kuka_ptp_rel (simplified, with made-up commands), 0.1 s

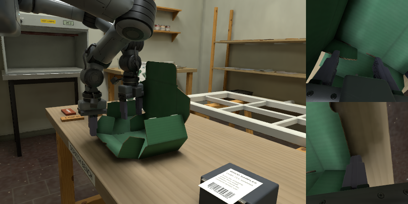R joints 73 7 -113 103 -69 -21 93, 298 1 35, -1 0 -100, -100 -4 1, 0. L joints 84 8 -112 85 -66 -6 96, 461 18 84, 4 0 -100, -94 -34 -4, 69. Torso joints 489. Camera 124 -830 339, 44 87 -22, 89 -45 2

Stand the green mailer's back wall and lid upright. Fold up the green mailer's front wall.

R: PTP_REL {A1 -0.95, A2 -0.23, A3 -0.62, A4 0.22, A5 0.36, A6 -1.10, A7 0.45}
L: PTP_REL {A1 -0.06, A2 0.02, A3 0.00, A4 0.15, A5 0.00, A6 -0.08, A7 0.12}
L: GRIP(68.4)
